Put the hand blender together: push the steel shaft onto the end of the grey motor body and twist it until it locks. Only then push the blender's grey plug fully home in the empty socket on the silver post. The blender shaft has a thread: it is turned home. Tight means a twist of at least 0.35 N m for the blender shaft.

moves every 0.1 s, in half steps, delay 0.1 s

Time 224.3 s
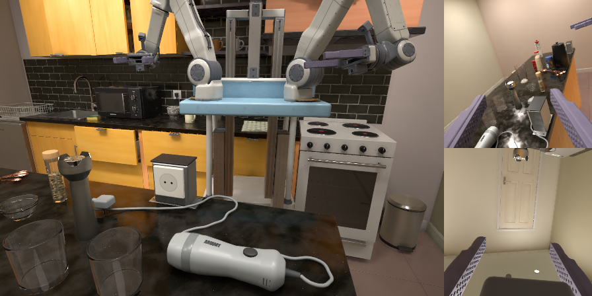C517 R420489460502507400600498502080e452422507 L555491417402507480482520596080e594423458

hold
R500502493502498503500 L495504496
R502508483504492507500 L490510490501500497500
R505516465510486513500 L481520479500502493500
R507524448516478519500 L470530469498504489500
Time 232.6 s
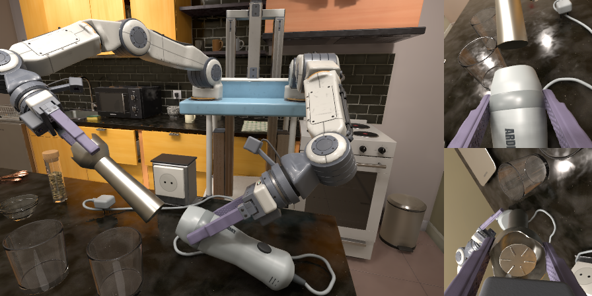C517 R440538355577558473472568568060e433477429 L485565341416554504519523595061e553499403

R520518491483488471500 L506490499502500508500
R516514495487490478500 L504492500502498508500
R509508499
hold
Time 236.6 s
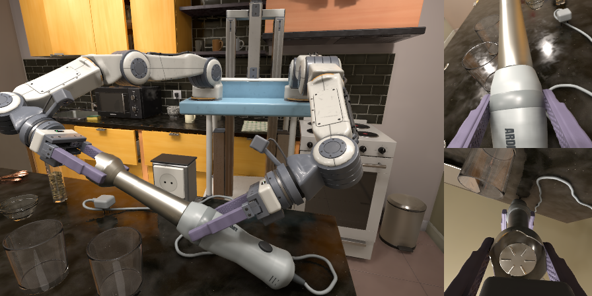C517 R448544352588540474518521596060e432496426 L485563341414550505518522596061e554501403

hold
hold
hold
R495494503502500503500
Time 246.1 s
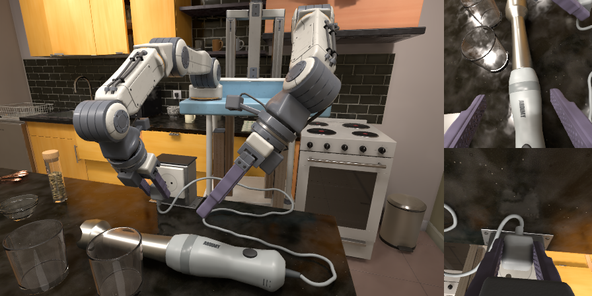C517 R458569382516581556404500527035e462490413 L491554342439579496525524594080e549473408

hold
R501500506499500498500
R504500514
R505498520
R506498522501498497500
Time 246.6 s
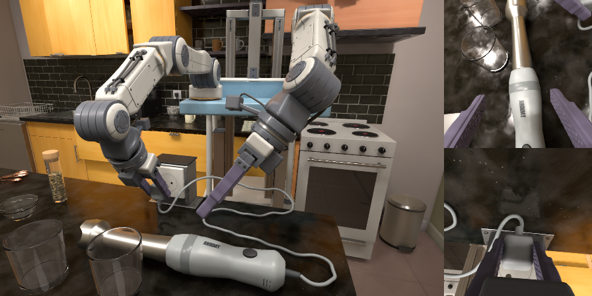C517 R458569383517581556404501528035e462488413 L490554342439579496525524594080e549473408

R507498519
R507500519
R507500519
R506500522
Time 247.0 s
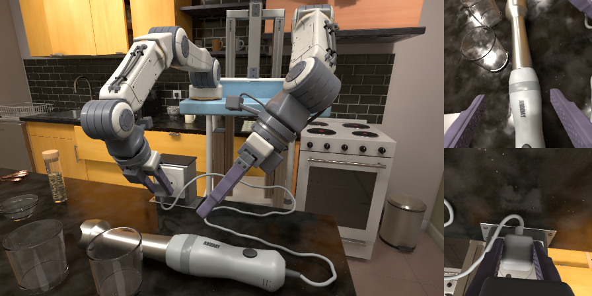C517 R459569387517581556404502527035e462483414 L490554342439579496525524594080e549473408

R508502525502500499500
R509504527503500501500
R509506532504500500500
R508506530
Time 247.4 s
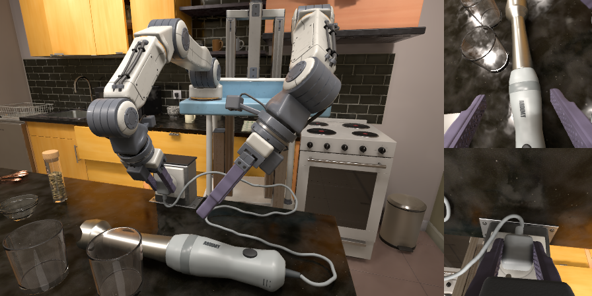C517 R460569390517581556404501527035e463478415 L490554342439579496525524594080e549473408

R509508532505500497500
R510508533
hold
hold
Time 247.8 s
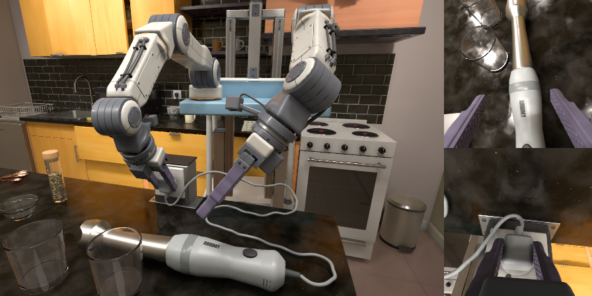C517 R461569391517581556404501527035e463476415 L490554342439579496525524594080e549473408

hold
R507506519
R504504511503500498500
R503502505502500499500
R500500500500500500500
R499500498
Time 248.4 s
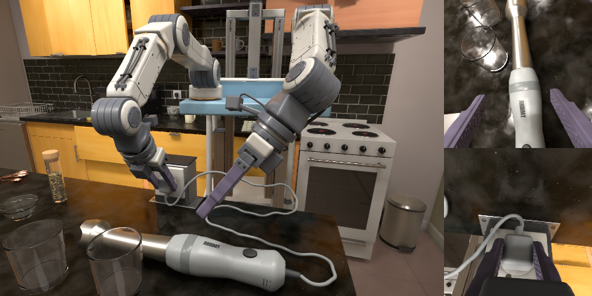C517 R461569391517581556404501527035e463476415 L490554342439579496525524594080e549473408

hold
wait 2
R499500498500500500525
hold
hold
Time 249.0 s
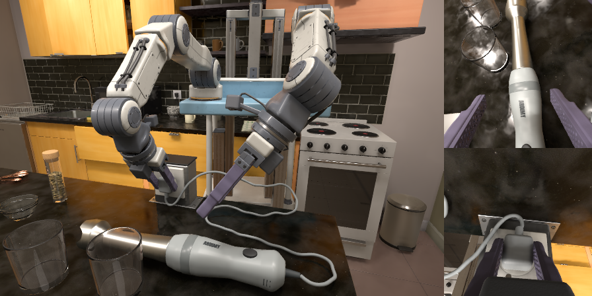C517 R461569391517581556404501527050e463477415 L491554342439579496525524594080e549473408

hold
R500494496
R497482488
R494464478
R491442468
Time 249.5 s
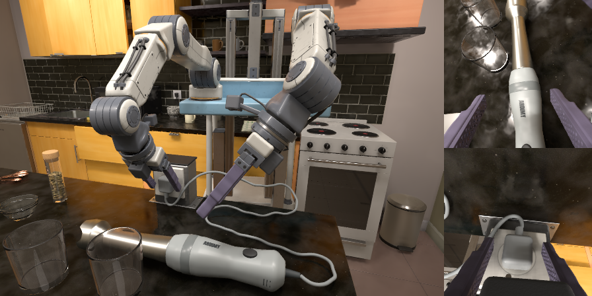C517 R460568390517581556404501527060e463477415 L491554342439579496525524594080e549473408

R488424463
R488414463
R490420471
R494436478
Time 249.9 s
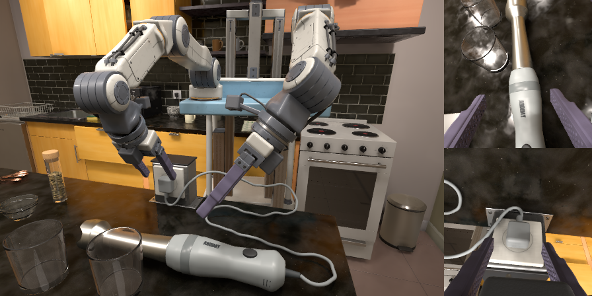C517 R459556384517581556404501527060e462477415 L490554342439579496525524594080e549473408

R496458486
R499478494
hold
hold
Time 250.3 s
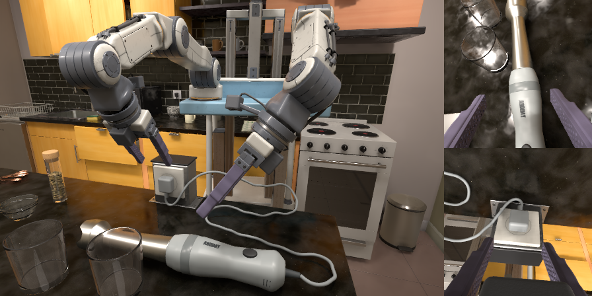C517 R458548381517581556404501527060e462478415 L490554342439579496525524594080e549473408

hold
hold
hold
hold
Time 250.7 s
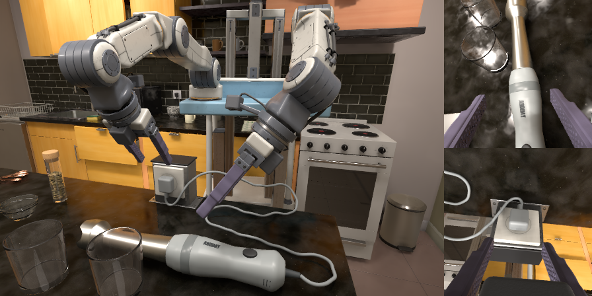C517 R458547381517581556404501527060e462478415 L490554342439579496525524594080e549473408

hold
hold
hold
hold
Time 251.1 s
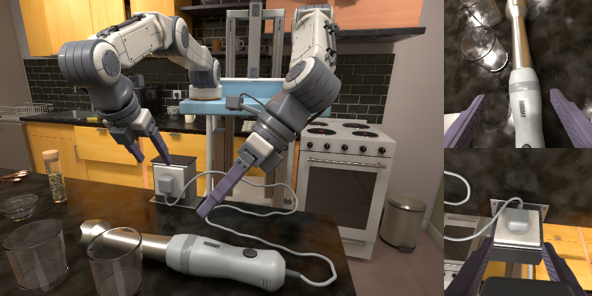C517 R458547381517581556404501527060e462478415 L490554342439579496525524594080e549473408

done
